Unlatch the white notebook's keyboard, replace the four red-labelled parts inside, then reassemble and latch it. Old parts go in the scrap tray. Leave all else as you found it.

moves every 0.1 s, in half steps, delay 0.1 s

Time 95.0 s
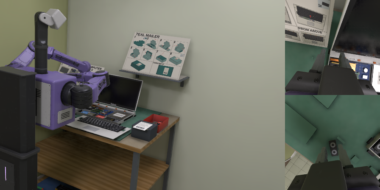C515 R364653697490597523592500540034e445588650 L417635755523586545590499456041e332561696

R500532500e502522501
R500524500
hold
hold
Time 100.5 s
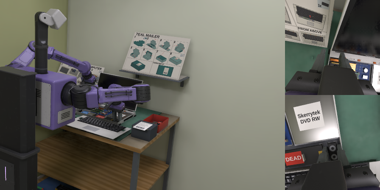C515 R472659678511596524590500456028e503587592 L418635755523586545590499456041e332561696

R477454507494500504500e494484519
R451456515485500509488
R425470530474500513500
R408486537469500515500
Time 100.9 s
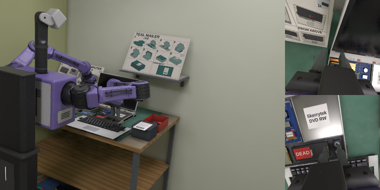C515 R465651680507598517590501456016e501583599 L418635754523586545590499456041e332561696

R412508535470500513500e455490603
R427522526477500512500
R456532515486500507500
R480534506
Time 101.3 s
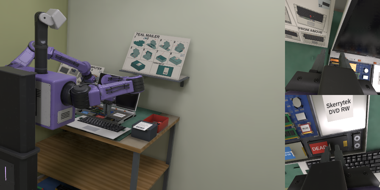C515 R452654686501600502590500456016e495582612 L417635755523586545590499456041e332561696

R496530500
R500524500
R500514500
hold
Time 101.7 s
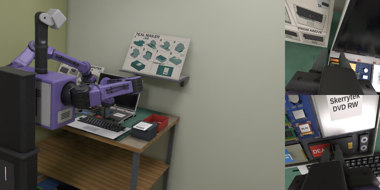C515 R451659686500600501590500456016e493584616 L417635755523586545590499456041e332561696

hold
R500500500500500500484
hold
hold
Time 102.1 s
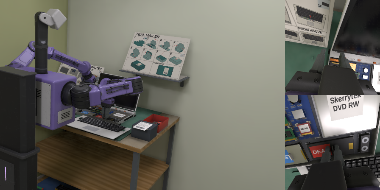C515 R451659686500600501590500456003e493584616 L417635755523586545590499456041e332561696

R500502500
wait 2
R500478500
R505456498500504500500e503482488
R532438497502520501500e510476474
R563440491500540500500e516474461
